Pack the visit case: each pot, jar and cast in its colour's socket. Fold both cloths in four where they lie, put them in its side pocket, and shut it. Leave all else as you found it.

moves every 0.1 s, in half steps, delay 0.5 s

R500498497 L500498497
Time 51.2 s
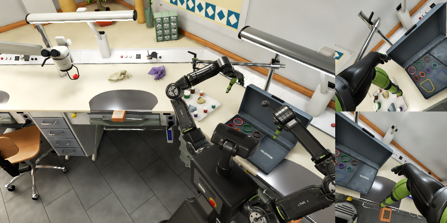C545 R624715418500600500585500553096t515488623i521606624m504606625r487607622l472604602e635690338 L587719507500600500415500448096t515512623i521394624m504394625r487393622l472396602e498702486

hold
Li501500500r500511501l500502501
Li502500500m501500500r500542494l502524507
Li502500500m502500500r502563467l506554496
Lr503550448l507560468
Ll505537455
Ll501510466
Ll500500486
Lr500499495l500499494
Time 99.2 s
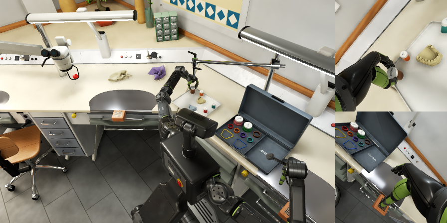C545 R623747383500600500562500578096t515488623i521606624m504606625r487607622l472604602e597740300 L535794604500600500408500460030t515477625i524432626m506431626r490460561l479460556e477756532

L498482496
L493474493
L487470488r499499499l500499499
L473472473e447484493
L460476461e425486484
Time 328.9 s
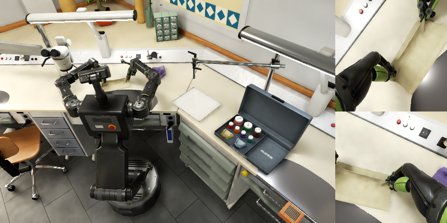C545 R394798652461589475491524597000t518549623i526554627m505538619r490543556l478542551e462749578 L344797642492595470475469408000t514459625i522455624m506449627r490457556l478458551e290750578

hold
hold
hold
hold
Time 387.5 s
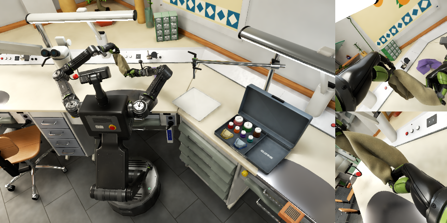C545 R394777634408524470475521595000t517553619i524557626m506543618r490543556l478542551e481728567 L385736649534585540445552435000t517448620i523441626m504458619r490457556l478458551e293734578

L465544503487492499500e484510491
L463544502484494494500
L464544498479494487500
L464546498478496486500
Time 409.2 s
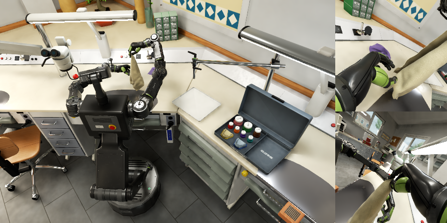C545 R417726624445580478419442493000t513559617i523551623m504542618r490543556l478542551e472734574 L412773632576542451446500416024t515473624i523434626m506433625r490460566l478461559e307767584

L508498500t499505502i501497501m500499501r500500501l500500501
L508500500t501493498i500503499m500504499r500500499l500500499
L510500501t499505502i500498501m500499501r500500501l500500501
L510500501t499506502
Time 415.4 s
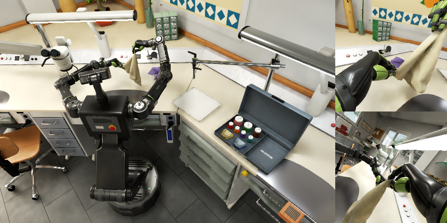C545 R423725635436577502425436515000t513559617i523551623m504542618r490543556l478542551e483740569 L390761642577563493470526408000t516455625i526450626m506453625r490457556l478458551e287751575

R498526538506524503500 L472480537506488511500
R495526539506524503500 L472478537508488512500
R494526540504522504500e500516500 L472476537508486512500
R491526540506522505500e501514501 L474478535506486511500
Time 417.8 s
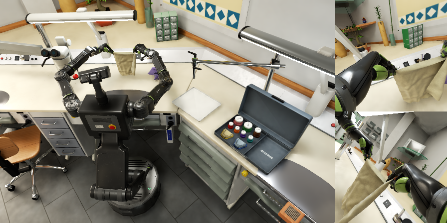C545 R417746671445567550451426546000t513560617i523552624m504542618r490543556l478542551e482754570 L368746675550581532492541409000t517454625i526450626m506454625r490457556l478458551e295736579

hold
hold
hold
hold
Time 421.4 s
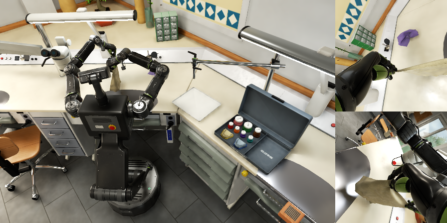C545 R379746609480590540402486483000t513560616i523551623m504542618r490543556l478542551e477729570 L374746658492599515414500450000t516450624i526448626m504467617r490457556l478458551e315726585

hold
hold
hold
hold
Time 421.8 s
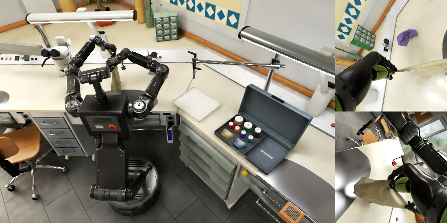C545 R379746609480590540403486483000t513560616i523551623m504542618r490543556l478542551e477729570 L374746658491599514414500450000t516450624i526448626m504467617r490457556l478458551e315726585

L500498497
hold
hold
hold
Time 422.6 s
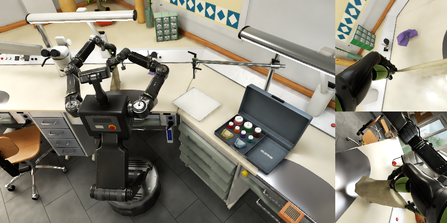C545 R379746609480590540403486483000t513560616i523551623m504542618r490543556l478542551e477729570 L374746658492599514414500450000t516450624i526448626m504467617r490457556l478458551e315726585

hold
hold
hold
hold
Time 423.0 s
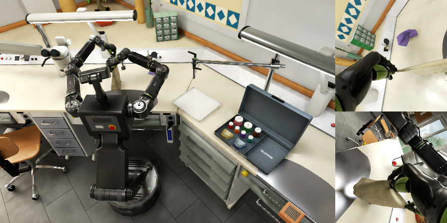C545 R379746609480590540403486483000t513560616i523551623m504542618r490543556l478542551e477729570 L374746658492599514414500450000t516450624i526448626m504467617r490457556l478458551e315726585

hold
hold
hold
hold
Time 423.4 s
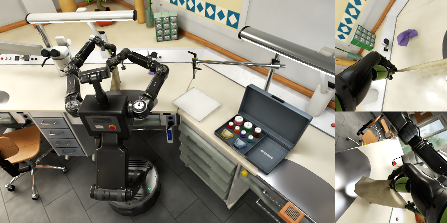C545 R379746609480590540403486483000t513560616i523551623m504542618r490543556l478542551e477729570 L374746658492599514414500450000t516450624i526448626m504467617r490457556l478458551e315726585

hold
hold
hold
R507502495 L507502498501502499500e503498500
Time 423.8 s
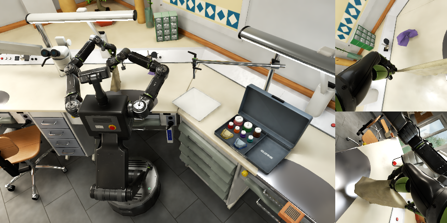C545 R379746609480590540403486483000t513560616i523551623m504542618r490543556l478542551e477729570 L374746658492599514414500450000t516450624i526448626m504467617r490457556l478458551e315726585

R514506496 L514508499503502497500
R525514499 L524512500503502497500
R533518500 L530518503504502496500
R535520499499502499500 L534520501504504496500
R535520499e525510487 L534520501503504494500
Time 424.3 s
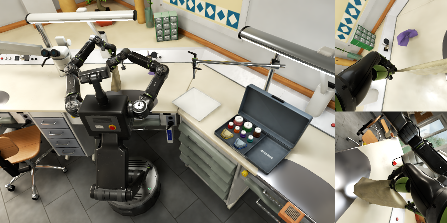C545 R379747609480590540403486483000t513561616i523551623m504542618r490543556l478542551e478729570 L375747658492599515413500450000t516450624i526448626m504467617r490457556l478458551e315726585

R534520498 L534520501503504494500
R534520498500502497500 L533522500504504496500
R534522501498502496500 L534522501504502496500
R534526501 L534524501504502496500
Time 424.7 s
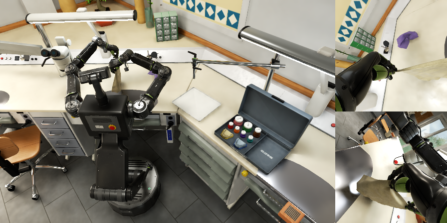C545 R385751610480590539402486483000t513561616i523551623m504542618r490543556l478542551e483733568 L381751659495598517412504452000t516450624i527448626m504467617r490457556l478458551e316728586

R535530499497500497500 L534530501504502498500
R535530499496502496500 L534532501504502498500
R535532499 L534534501504500498500
R535532499498502496500 L534532501505500497500
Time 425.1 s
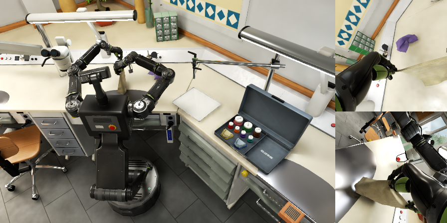C545 R393756610483590539402488484000t513561616i523551623m504542618r490543556l478542551e488735565 L388755660499598519411508454000t516450624i527448626m504467617r490457556l478458551e319732587

R534532501498500496500 L535532499505502497500e517514505
R534532501498500496500e520512483 L534532501505502497500
R535534499496502496500 L533532502
R535532499 L534534501504500498500
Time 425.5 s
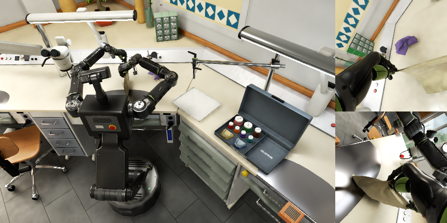C545 R401763611484592537402489486000t513561616i523551623m504542618r490543556l478542551e493740562 L396763660501598521411511455000t516450624i527448626m504467617r490457556l478458551e322736589

R536532502498502496500 L534534501507500498500
R534532501498502496500 L534532501
R534532501497502495500 L534532501504502498500
R534532501 L534532501505502497500
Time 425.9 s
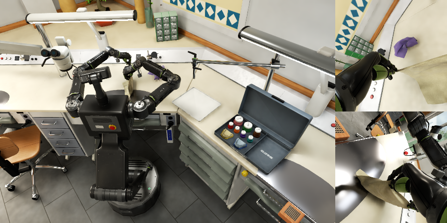C545 R408770611487593536401492486000t513561616i523551623m504542618r490543556l478542551e498743558 L404770661503597524411514457000t516450624i527448626m504467617r490457556l478458551e326739589

R535530499498500496500 L533530502
R535528499498502496500 L533528502506500500500
R534526501497502495500 L534526501506502500500
R534526501 L533526500506502500500
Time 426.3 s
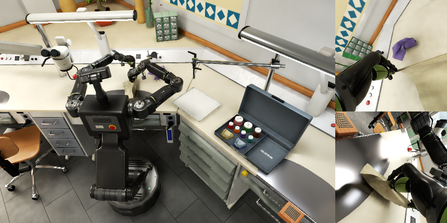C545 R416778612490593534401494488000t513560616i523551623m504542618r490543556l478542551e501747555 L412777662504596527411516458000t516450624i527448626m504467617r490457556l478458551e331743590

R534526501497502497500e512502487 L533524500506500500500
R534524501498504496500e510502485 L534526501506500500500e535512497
R534522501498504496500 L534526501506502500500
R531524501498502496500 L531524501506502500500
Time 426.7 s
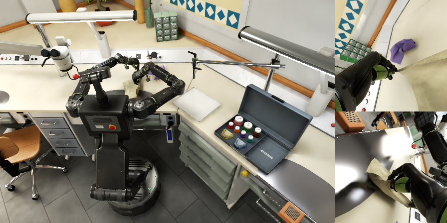C545 R424784613493594533401496489000t513560616i523551623m504542618r490543556l478542551e504750551 L420784662505595531410518459000t516450624i527448626m504467617r490457556l478458551e337747590

R524520500 L523520499
R514510499 L513510498504500498500
R505502497 L504502498
hold
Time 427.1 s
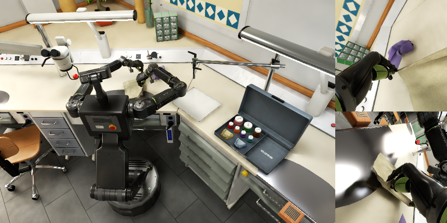C545 R432790614495595531400498491000t513560616i523551623m504542618r490543556l478542551e507751548 L428790663506594534410520461000t516450624i527448626m504467617r490457556l478458551e345749590

hold
R497498497
L497496497500500500500
R496494496 L491492495
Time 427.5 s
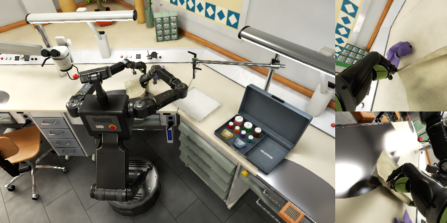C545 R436793614497595531400499491000t513560616i523551623m504542618r490543556l478542551e508752546 L432793663506593536410521462000t516450624i527448626m504467617r490457556l478458551e348752589

R494488492501498499500 L485488492499498499500
R491480489503496500500 L474480490499496499500
R491474486503494500500 L467474486499494499500
R491472486503494500500 L465472485499494499500
R489474488503494500500 L465472485496494499500
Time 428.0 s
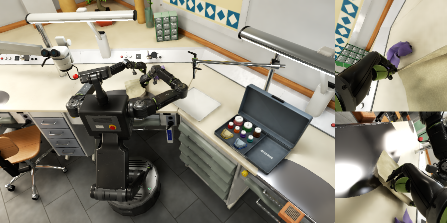C545 R436793614497595531400499491000t513560616i523551623m504542618r490543556l478542551e508752546 L431793663506593536410521462000t516450624i527448626m504467617r490457556l478458551e348751589

R487476488503494500500 L464474486497494497500
R479476487504494498500 L461474487497494497500
R469476486504492496500 L458476487498494496500e457480500
R461478487505492494500e484480521 L460478488498494493500
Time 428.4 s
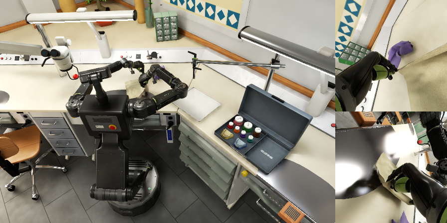C545 R435789612496594533401500487000t513561616i523551623m504542618r490543556l478542551e508751546 L426789661506593535412521458000t516450624i527448626m504467617r490457556l478458551e339748590

R458486487507494493500 L457486488498494493500
R461494487508494494500 L457494488498496493500
R462508485505494494500 L460508488498496493500
R462516488504496496500 L461514489498496493500
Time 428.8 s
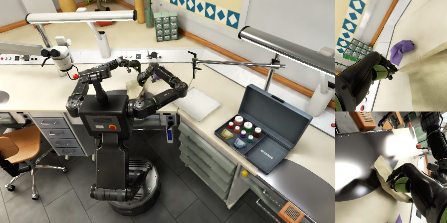C545 R431784610495593535402502482000t513561616i523551623m504542618r490543556l478542551e507750547 L418784658507594533414522454000t516450624i527448626m504467617r490457556l478458551e330745590

R461520487504496496500 L461520489501496493500
R462520488504496496500 L461520489501496493500
R465522488504498496500 L464522489501498496500
R467524489504498496500 L465524491503498497500
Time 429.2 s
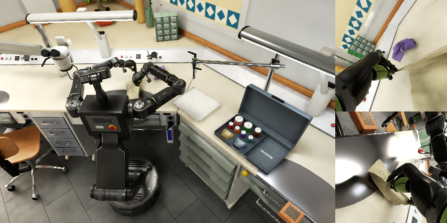C545 R423783608498592539403507478000t513561616i523551623m504542618r490543556l478542551e504747551 L410783656510594533417526451000t516450624i527448626m504467617r490457556l478458551e320744589

R470524489504498496500 L467524492
R470524489504498496500 L467524492501498496500
R470524489504498496500 L468524490
R470522489 L470524492503500497500
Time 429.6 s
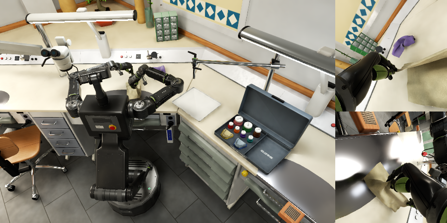C545 R415788606500591542404511476000t513561616i523551623m504542618r490543556l478542551e501748555 L403788654514593533419530449000t516450624i527448626m504467617r490457556l478458551e311748587

R477518490500500497500 L477518493
R485512492500500497500 L484510494501498499500
R493504496501500499500 L491504498
hold
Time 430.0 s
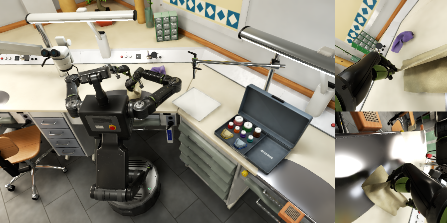C545 R409794604503590544405516475000t513561616i523551623m504542618r490543556l478542551e497749559 L397793652516592535421533449000t516450624i527448626m504467617r490457556l478458551e304752585

hold
hold
L499498499
R498502496500502500500 L500502497500502500500
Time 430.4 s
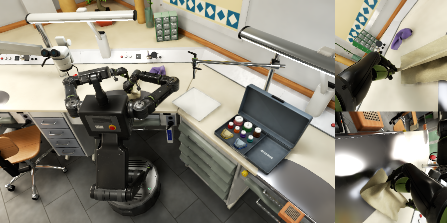C545 R406796603504589545405517475000t513561616i523551623m504542618r490543556l478542551e495749561 L393796651517592536421534449000t516450624i527448626m504467617r490457556l478458551e300754583

R497508492497504500500 L500506494497504500500
R494512489496506499500 L498512493496506502500
R492514491496506499500e491498508 L500512494496506502500
R491514489496508499500 L500514494496508502500
R494514489496508499500 L500514492497508500500
R494512489497506500500t505509494i497489495r499500501 L500510492497506500500t503471484i492520491m500499500r499501501
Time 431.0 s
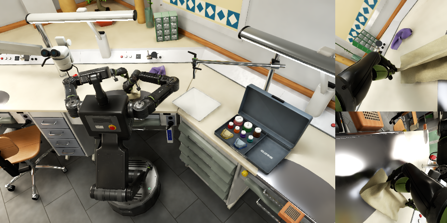C545 R406797603505589544405517475000t513561616i523551623m504542618r490543556l478542551e494750561 L393797651517592535421534450000t516450624i527448626m504467617r490457556l478458551e300754583

R495504493497502500500t504497501i499496498m501504502r500498503l501499503 L498504496497502503500t501487493i495511495m501490504r500503503l501502502
R497500497499500501500t502479507i501505501m501514506r500498505l501497505 L499500499497502503500t500506499i498501498m501485505r500503508l500501505
R497498497497500503500t502473508i501509502m501516507r500498508l500498504 L499498499499502504500t500513501i499491500m501481507r500501505l500501505
Rt501466509i500513503m501522508 L497498497499500504500t500518502i498494499r500500503l500501503
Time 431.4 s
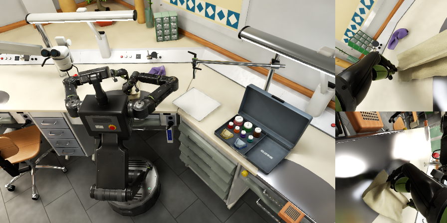C545 R404800601508591541404518480000t513561616i523551623m504542618r490543556l478542551e493750563 L393800650518593531418532453000t516450624i527448626m504467617r490457556l478458551e301755583

R498498496499500501500t501461510i502515503m502527510r500500504l500500502 L497496497497500503500t499523502i497493498m501480507r500500502l500500502
R497500497499500501500t502454510i501521504m501526510r500500502 L498498496497502503500t498516501i499494499m501484503
Rt503448510i501523504m501523510 L500498497t499506500i500495500r500500502l501500502
R499498499497500500500t504442509i500528503m501525510l500500502 L499500499499500504500t500503501i500495501m500492501r500500502
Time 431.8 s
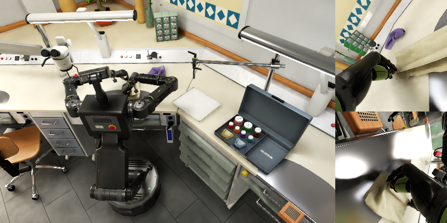C545 R403802600508592539403517481000t515559616i524551623m505542617r490541560l479540555e492750563 L393802649517594529416530454000t515450622i526445626m505462617r490460561l478460554e301754584

R499498499496502502500t505440510i500531504 L497498497499500504500t500501500r500500502
R491498498t505438510i498534504m501524510 L493498496497502503500i500498500l500500501
R480498493497500503500i496536504m501522510l501500501 L484498494496502504500m500499500
R471498490497500503500t507437511i496539504 L477498493497500506500e488486495
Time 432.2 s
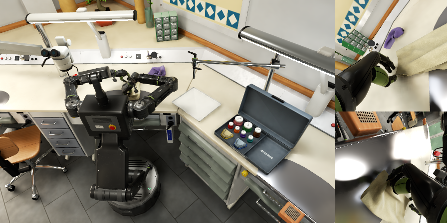C545 R403802600507592538403515481000t515557614i524552622m505543615r490540566l478539557e492751563 L393802649515595527415527454021t515473624i523436625m506438625r490460564l478460557e302753584

R468498490497500503500t509436510i495541503m500521510 L474498490497500506500
R468498490497500503500i495542503 L475498491497502506500
R470498489499500504500t510435510i495542503 L475500491496502507500
R470498489499500504500t509435510i495543503 L478498491496502507500
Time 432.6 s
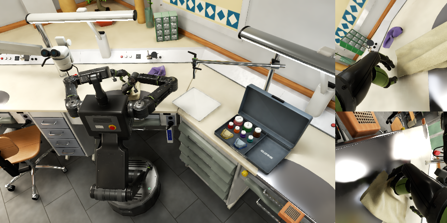C545 R401802600506593536403514481000t514558613i523553621m505544613r490540566l478539559e491751564 L391802649513596526414524455027t515474624i523432625m506432626r490460566l479461559e301753584

R470498489497500503500i495544503 L478498491496502507500
R473490492497500503500t508435510 L477488493
R480474493t505444508i496532501m501519510 L478472494
R486460495t499509500i504484501m502507504e489474509 L483458492
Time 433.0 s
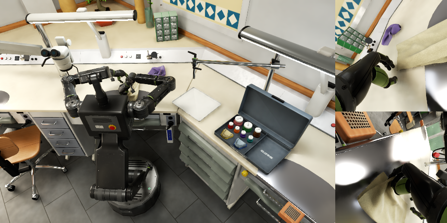C545 R394802598504594533402511481000t513558613i522554621m505544613r490540566l479539560e487752567 L386802647508597524413519455027t515474624i524432625m506432626r490460566l479461559e298751582

R487456494t497525500i506476501m501504502 L484454491
R490466493t495524499i504477499 L487464494
R496484496
Ri500495499
